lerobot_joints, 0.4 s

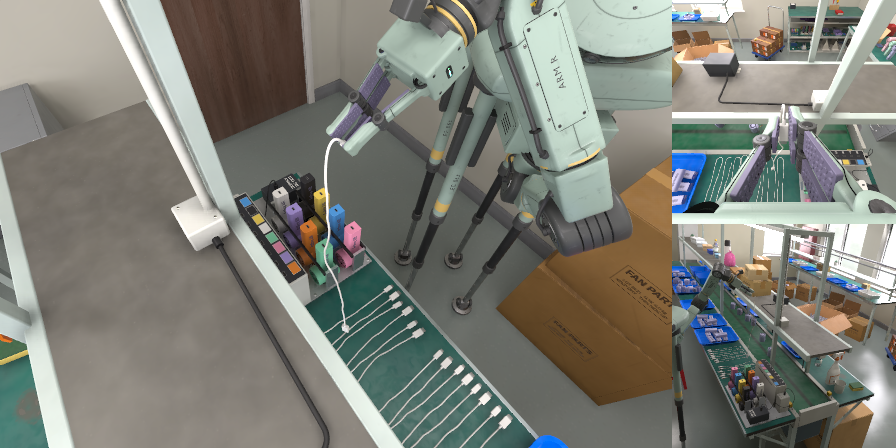R joints 14 124 39 81 108 108 -46, 500 -438 643, 53 -63 -57, -76 -65 0, 11. Torso joints 616. Base. Camera 831 -431 928, -57 -4 -82, -8 100 0
{"j1.pos": 13.6, "j2.pos": 123.7, "j3.pos": 38.9, "j4.pos": 81.4, "j5.pos": 107.5, "j6.pos": 108.3, "j7.pos": -45.9, "grip.pos": 9, "t1.pos": 616.4, "forward.pos": 0.0, "left.pos": 0.0, "turn_left.pos": 0.0}

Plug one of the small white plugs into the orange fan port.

{"j1.pos": 13.6, "j2.pos": 123.7, "j3.pos": 38.9, "j4.pos": 81.4, "j5.pos": 107.6, "j6.pos": 108.3, "j7.pos": -45.9, "grip.pos": 0, "t1.pos": 616.4, "forward.pos": 0.0, "left.pos": -0.1, "turn_left.pos": 0.0}
